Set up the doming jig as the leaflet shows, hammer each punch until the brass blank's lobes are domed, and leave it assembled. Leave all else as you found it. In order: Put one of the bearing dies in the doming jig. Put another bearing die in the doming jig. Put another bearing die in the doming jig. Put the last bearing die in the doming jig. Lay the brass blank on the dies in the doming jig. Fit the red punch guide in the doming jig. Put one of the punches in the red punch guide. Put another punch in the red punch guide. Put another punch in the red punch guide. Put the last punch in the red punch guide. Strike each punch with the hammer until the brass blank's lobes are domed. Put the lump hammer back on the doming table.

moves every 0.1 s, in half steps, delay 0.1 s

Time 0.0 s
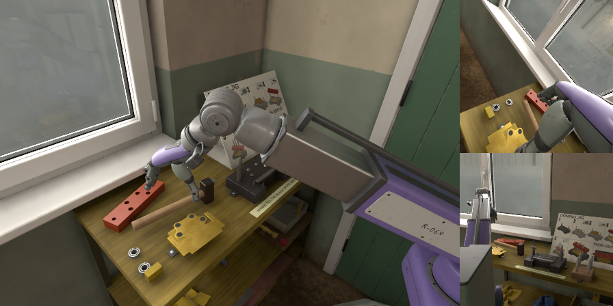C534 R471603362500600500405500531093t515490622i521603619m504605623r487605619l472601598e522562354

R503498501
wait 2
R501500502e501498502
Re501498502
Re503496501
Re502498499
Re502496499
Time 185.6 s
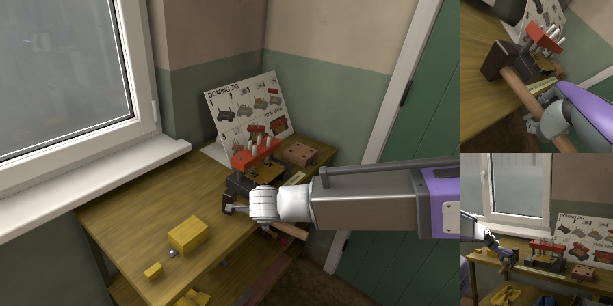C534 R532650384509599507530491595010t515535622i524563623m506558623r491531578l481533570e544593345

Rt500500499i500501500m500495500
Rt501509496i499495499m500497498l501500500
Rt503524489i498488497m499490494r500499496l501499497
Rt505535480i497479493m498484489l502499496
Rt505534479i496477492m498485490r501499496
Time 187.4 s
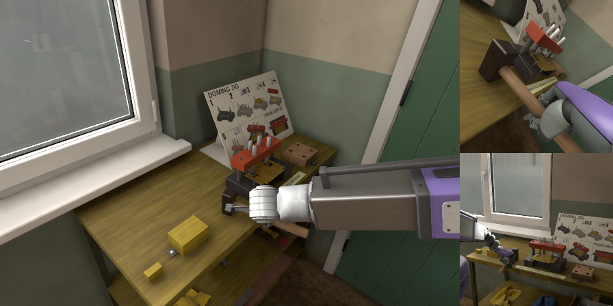C534 R532650384509599507530491595000t515542619i527556621m505547619r492529565l483530557e544593345

R500474500t503530483i494487496
R503450503498500501500
R510424509498502505500i495483493
R514404518498504512500i495480492
R522396526499506513500
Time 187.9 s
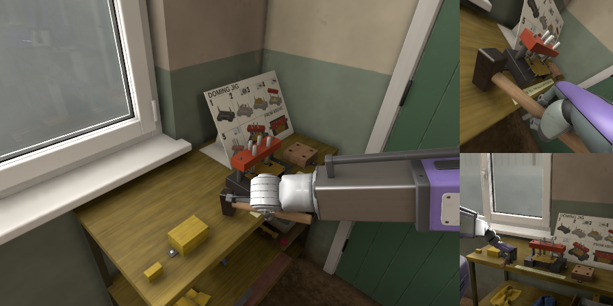C534 R533639385508600505531492595000t514542619i523559622m505547619r492529562l483531555e547580347

R529398538499506513500
R535406546499506513500t504531482i493485494
R540414553501506513500
R543420556501506513500
R545422561501506513500t504530483i495482493
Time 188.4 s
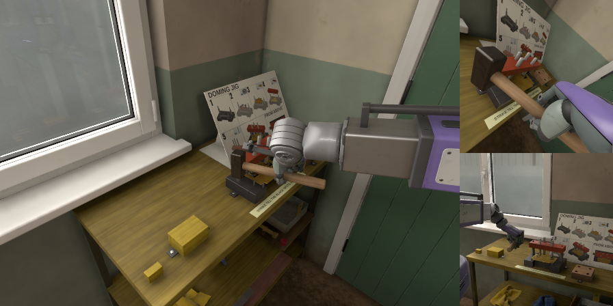C534 R540615396499600503536498593000t515542619i524557622m505547618r492529562l483531555e558560358

R548426567501506513500
R550434568503504512500i497480492l500500502
R551438570503504512500i500477491m500490494
R551440570502504510500
R552446571502504510500i497479492m500492495
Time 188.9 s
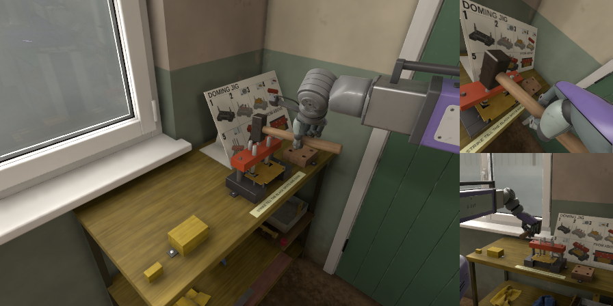C534 R553597414490600502540502591000t516542619i522558622m505546618r492529562l482531556e571545373

R551452570502504510500
R540464553503504507500t502529484i499476491
R527476532
R513486514
Rt502531483i496480492
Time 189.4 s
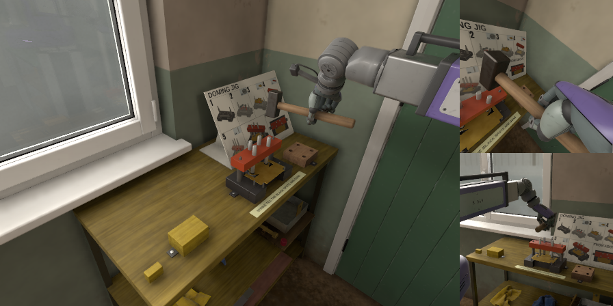C534 R563588428486599502543504590000t515540620i524557622m505545618r492529562l482531557e579539383

hold
R502496499504500505500t502532482i494483493m500494496
R502496499i492486495
hold
Ri496480492
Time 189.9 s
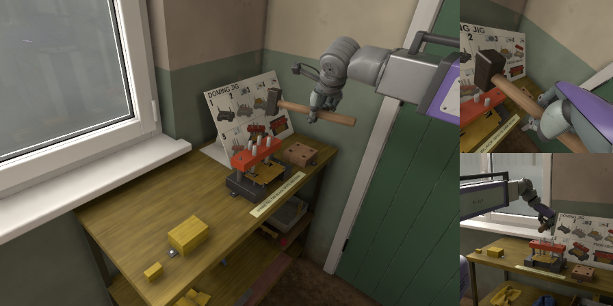C534 R563588428486599503543503590000t515541620i524559622m505546618r492529562l482531557e579539382

R501494497502500504500
R505434491516506517500t502530484i495480492m500494497
R514326481538514538500t502529485i493484494m500495497
R511358485535516531500
R486536508501508493500t501528486i500479492
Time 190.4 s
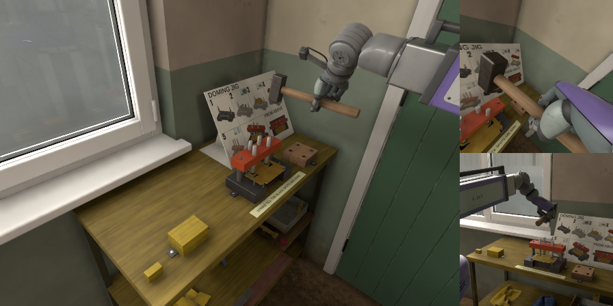C534 R564567427472594519548496587000t516541620i521560622m504545618r493528561l482531557e585525373

R470714521468502455500t501525487m501494496
R485810511449500435500i495483493
R517696484465500458500t503528486i491488496
R538456467507500510500t503529485m499496498
R545270462538500549500t503531485i494486494m498491497
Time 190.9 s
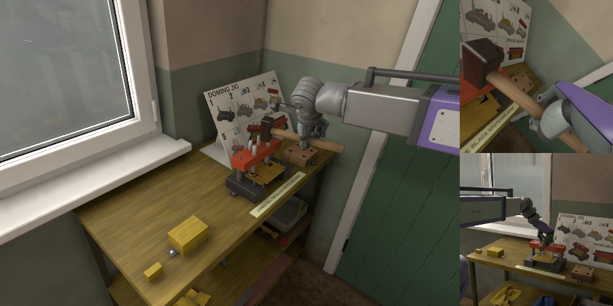C534 R562613427505600496550501587000t514540620i526552620m507547619r492529563l482531557e568559386

R522230484545500561500i496480491m498492497
R488290512536500550500t500530485i498477490m499492496
R466466532508500510500
R461652536476500469500t501531484i497482492
R475778519454500443500
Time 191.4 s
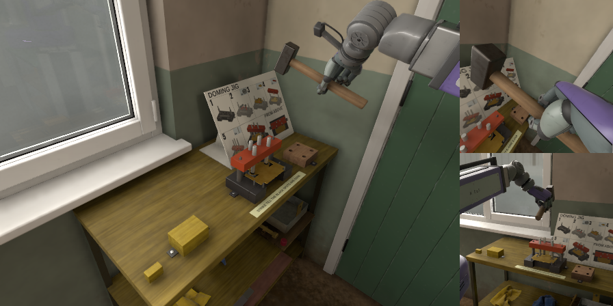C534 R562574427477596518550496586000t514540621i522553620m506546620r492529563l482531557e578536378

R504766494454500443500
R530550472491500489500
R545326462529500538500t505533480i498485494m498487492
R542302465533500542500
R521398483519500525500i499483493m498489493
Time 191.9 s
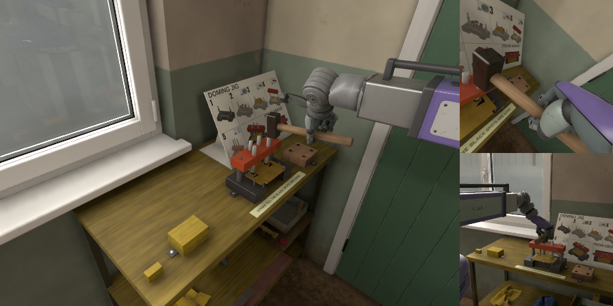C534 R567591423490599508550498587000t516542620i520556621m506545619r493528561l482531557e582540375

R500478500t503531482i501481492
hold
R501492502
R494426507513498514500t501531483i500482493m499490494
R484338518525494529500
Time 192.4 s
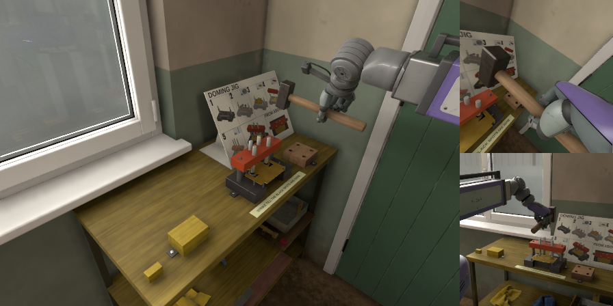C534 R567585423485598512550497587000t517542620i520556621m506545619r492529562l482531557e583538374

R474412526513494514500
R468586531485496480500t501531483i496484494m499492495
R473742522461498449500i495486494m499490493
R496804500449500435500
R523654477473500468500t501530484i496482493m499490494
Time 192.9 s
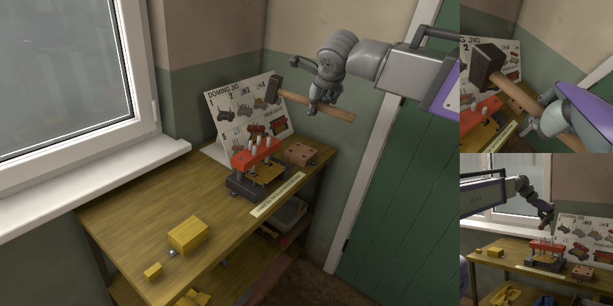C534 R561599428499600501547500588000t516541620i524556622m506545620r492528561l482531557e568555387

R540404466516500522500
R540248466540500555500t501528485i496487495m499489493
R513228490547500560500t502531483m499492495
R484322518533500542500
R465506534501500502500i495483493m499493495
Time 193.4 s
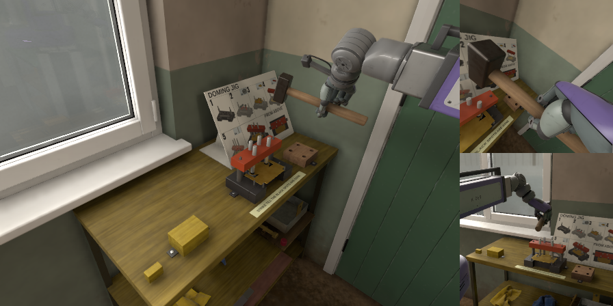C534 R566569424478596517547495588000t516541621i524555621m505544619r492529561l482531557e585526373

R466682532471500462500
R483792511452500438500t501528485
R512734486459502450500
R532504469498500501500m499494496
R543292462534500544500t504529484i498487495m498490494
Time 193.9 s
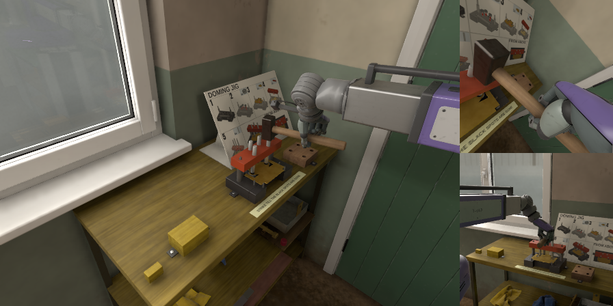C534 R563614426510599492547502588000t516542620i523553621m506545619r492529563l482531557e570555384

R526226480547500560500
R493258509543500556500i497484494m499493496
R469428530515500520500
R463618535482500477500
R474760522458500446500t502529484m499492494
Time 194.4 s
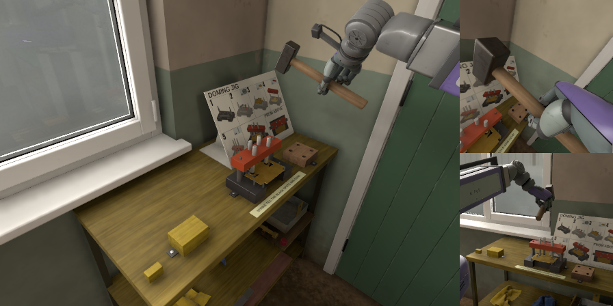C534 R564568426477595518548495588000t517543620i524555621m506544619r492529562l482531557e583527374

R499792498451500436500
R526602474482500477500
R541352463522500532500
R537236469544500557500
R506232498548500562500i497485494m499494497
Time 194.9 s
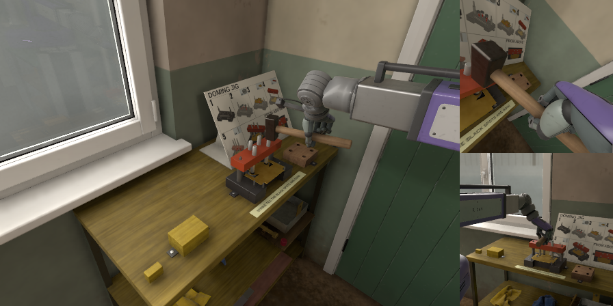C534 R566600424501600499547500588000t518541620i523555621m505543618r493528560l482531557e574548381

R477358523
R463542535492500492500
R467708529466500456500
R488802507449500435500
R518692481468500459500
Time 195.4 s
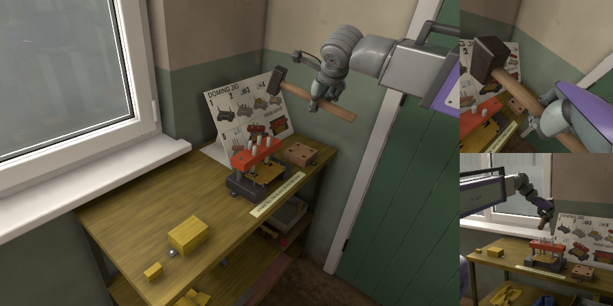C534 R561596429497600503547499588000t517542620i523555621m506543619r492528561l482531557e569552386

R536454467507500510500
R545290462535500546500
R533332475529500538500
R511438491
R497490503
